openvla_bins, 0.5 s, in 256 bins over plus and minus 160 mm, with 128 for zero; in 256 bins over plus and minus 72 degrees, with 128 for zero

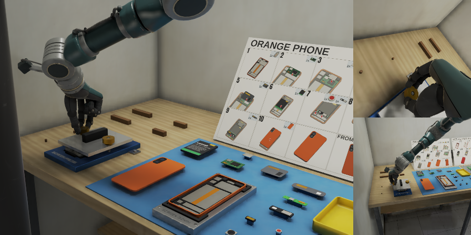R -246 25 1045, -2 95 31, 25 -30 92, 18, tips 14 32 123, 24 62 124, 6 68 126, -10 43 56, -22 41 51. Base. Camera 409, 1 -95 -31

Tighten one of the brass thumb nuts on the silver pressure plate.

127 128 129 128 127 128 9 128 128 128 128 128 128 128 128 128 128 128 128 128 128 128 128 128 128
